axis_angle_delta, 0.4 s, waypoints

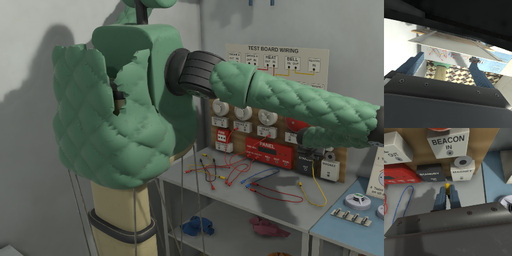R 718 -345 152, 69 12 -71, 18 -98 0, 10. L 880 34 814, 0 0 -100, 0 -100 0, 110. Camera -862 -1030 921, 70 63 -34, 65 -76 -6

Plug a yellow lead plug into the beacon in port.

right position: 3.3 -0.7 3.1; rotation: -0.01 -0.10 -1.00 9.6; gripper: 0.0
left position: 0.4 0.0 -0.2; rotation: -0.06 0.93 -0.35 0.1
